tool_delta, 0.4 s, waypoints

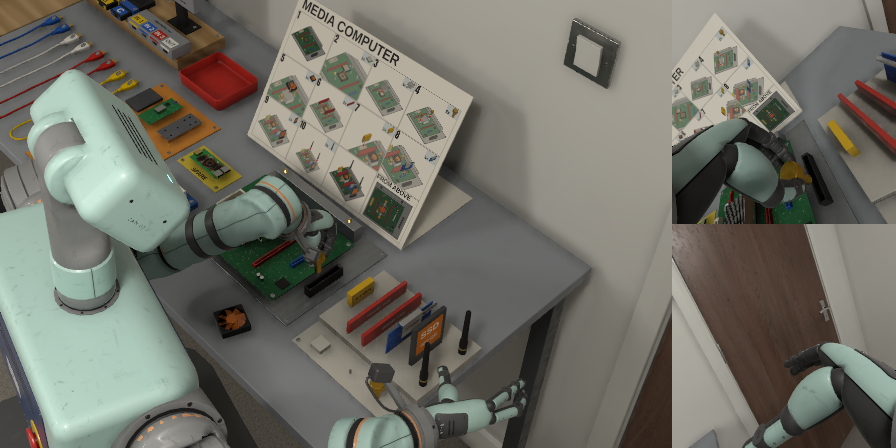R 194 1049 740, 34 34 87, 94 -11 -33, 81, tips 13 -10 103, 18 89 104, 3 90 105. L -16 1202 1089, 0 100 -2, -59 -1 -81, 17, tips 13 -23 104, 18 -53 105, 3 -53 105. Base. Camera 1306, 1 72 69, 100 -1 0

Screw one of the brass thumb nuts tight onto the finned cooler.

R500500500500500500500 L416441494501500431486t501490497i500507498m500503499
